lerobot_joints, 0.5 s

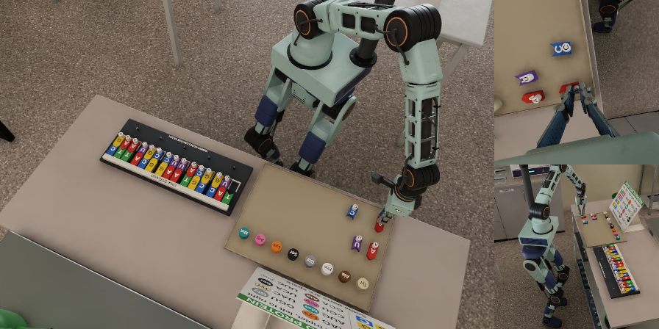R joints -76 52 -9 91 11 38 128, 219 506 48, 0 0 -100, -91 -41 0, 13. Torso joints 414. Base. Camera 857 513 1188, -36 -33 -87, -71 71 2
{"j1.pos": -75.6, "j2.pos": 51.9, "j3.pos": -8.6, "j4.pos": 91.3, "j5.pos": 11.0, "j6.pos": 37.9, "j7.pos": 127.6, "grip.pos": 10, "t1.pos": 413.7, "forward.pos": 0.0, "left.pos": 0.0, "turn_left.pos": 0.0}

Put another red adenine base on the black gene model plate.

{"j1.pos": -74.3, "j2.pos": 44.6, "j3.pos": -9.5, "j4.pos": 96.0, "j5.pos": 10.3, "j6.pos": 40.5, "j7.pos": 125.7, "grip.pos": 6, "t1.pos": 413.6, "forward.pos": -0.1, "left.pos": -0.1, "turn_left.pos": 0.0}
